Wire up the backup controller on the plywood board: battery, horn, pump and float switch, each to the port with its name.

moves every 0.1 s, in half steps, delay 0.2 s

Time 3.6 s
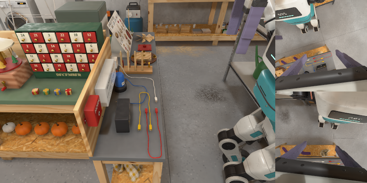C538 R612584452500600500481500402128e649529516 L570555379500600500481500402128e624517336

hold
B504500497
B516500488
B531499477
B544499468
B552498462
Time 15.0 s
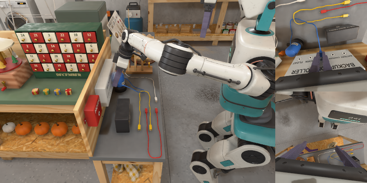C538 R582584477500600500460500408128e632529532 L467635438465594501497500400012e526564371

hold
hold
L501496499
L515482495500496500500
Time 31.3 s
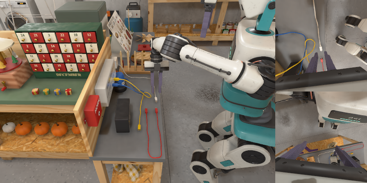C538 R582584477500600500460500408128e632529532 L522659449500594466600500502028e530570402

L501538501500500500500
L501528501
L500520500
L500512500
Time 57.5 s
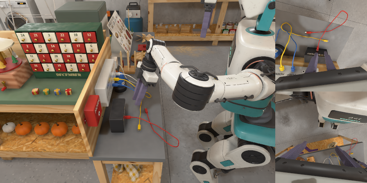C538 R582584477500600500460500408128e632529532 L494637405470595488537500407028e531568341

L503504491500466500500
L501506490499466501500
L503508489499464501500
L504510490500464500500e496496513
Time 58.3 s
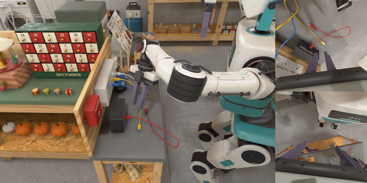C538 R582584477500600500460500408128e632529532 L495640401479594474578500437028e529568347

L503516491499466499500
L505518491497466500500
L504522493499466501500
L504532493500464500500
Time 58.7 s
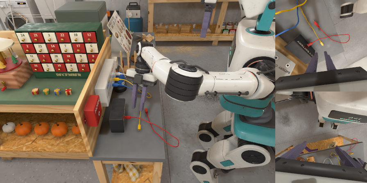C538 R582584477500600500460500408128e633529532 L496643399489594468593499464028e528570350

L503540491500466500500
L503546494500474500500
L503546497501484501500
L501536499501492501500
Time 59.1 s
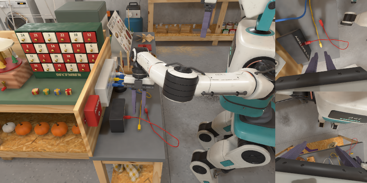C538 R582584477500600500460500408128e633529532 L497651397497594466599499490028e526574352

L500524500500496500500
L500514500e499496507
L500508500e500496503
hold
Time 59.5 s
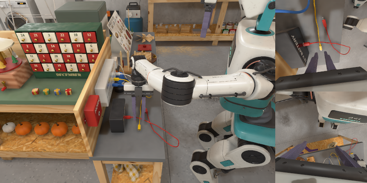C538 R582584477500600500460500408128e633529532 L497658397499594466600499496028e526576353

hold
hold
L500520500
L500542500501502501500
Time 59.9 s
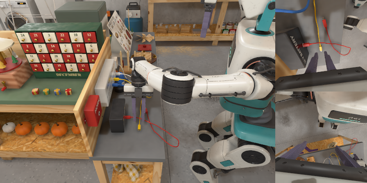C538 R582584477500600500460500408128e633530532 L497659397499594466600499496028e526576353

L500546500
L500538500
L500530500
L499522499
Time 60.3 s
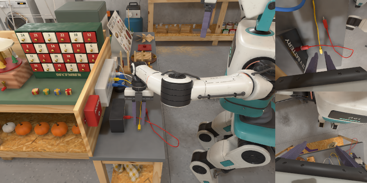C538 R582584477500600500460500408128e633530532 L497666397498594466600500495028e525580353

L500512500
L500506500
L500504500
hold
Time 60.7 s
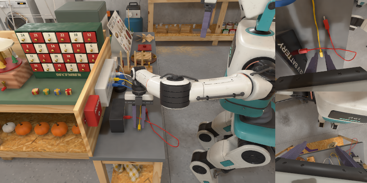C538 R582584477500600500460500408128e633530532 L497670397498594466600500495028e525582354

hold
L500498500500500500472
hold
hold
hold
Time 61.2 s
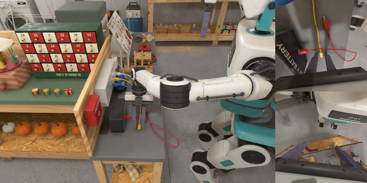C538 R582584477500600500460500408128e633530532 L497671397498594466600500495028e525582354

hold
hold
hold
hold
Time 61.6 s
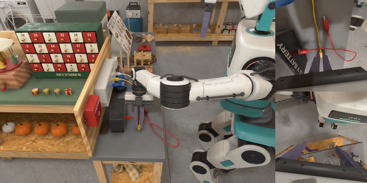C538 R582584477500600500460500408128e633530532 L497671397498594466600500495012e525582354

L497484497500508500500
L496466496500518500500
L493448493500526500500
L491436489499532501500
L490436487497536500500
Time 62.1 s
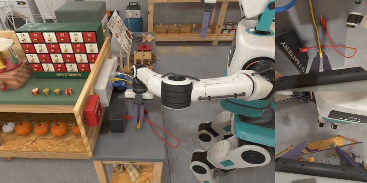C538 R582584477500600500460500408128e633530532 L496664396494594467598500483012e526579351

L488442486499536499500
L488446486499536499500
L488450483500536500500e519474466
L487454482500536500500
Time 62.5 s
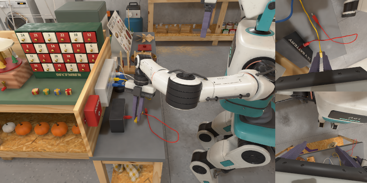C538 R582584477500600500460500408128e632530532 L494651393485594469590500456012e529573344

L487458482500536500500
L485462480499534499500
L485462480499534499500
L485464480500536500500
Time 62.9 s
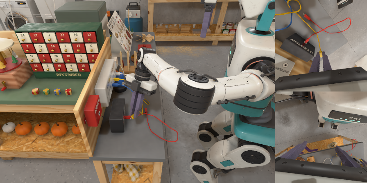C538 R582584477500600500460500408128e633529532 L491642389478594474576501435012e532570338

L487468479499536501500
L485470478499536501500
L483472478500536500500
L481472479500536500500
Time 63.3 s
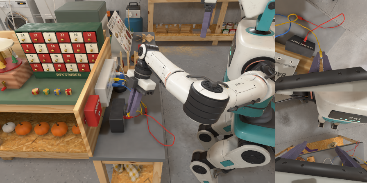C538 R582584477500600500460500408128e633529532 L488635385471594481556500417012e537570330

L480474481500534500500
L476474482500534500500
L471476481500536500500
L464480482499536501500
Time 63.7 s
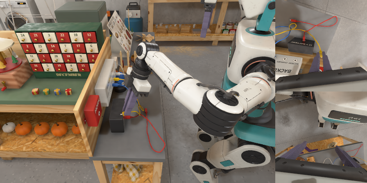C538 R582584477500600500460500408128e633529532 L484629380467594490531501405012e542571323

L456484485499536501500
L450490491500528500500e499492504
L452498495500520500500
L462502499499512501500
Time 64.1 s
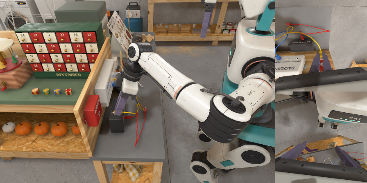C538 R582584477500600500460500408128e633530532 L474624377466594500503501400012e545572320

L476504502499506501500
L484502502
L493500502500502500500
L497500500
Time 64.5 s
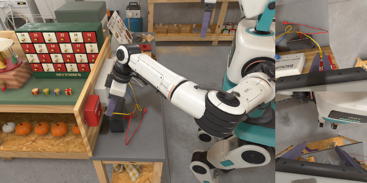C538 R582584477500600500460500408128e633530532 L468625377465594501497500400012e543571322

hold
hold
hold
hold
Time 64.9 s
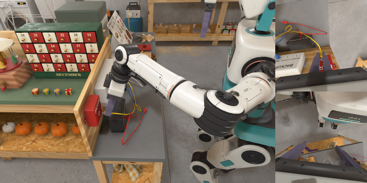C538 R582584477500600500460500408128e633530532 L467625377466594501496500400012e542571323

hold
hold
hold
hold
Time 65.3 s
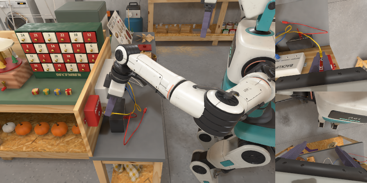C538 R582584477500600500460500408128e633530532 L467625377466594501496500400012e542571323

L497498497500500497500
L494498497
L492500500500500497500
L489500500
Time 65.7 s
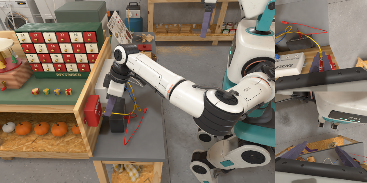C538 R582584477500600500460500408128e633530532 L467625376467594501496500400012e542571323

L489498500
L489498500
L489500500
L484498502
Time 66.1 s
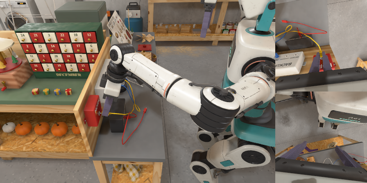C538 R582584477500600500460500408128e633530532 L464625376468595501496500400012e541571325

L483498500
L480500500
L479500502
L477500500
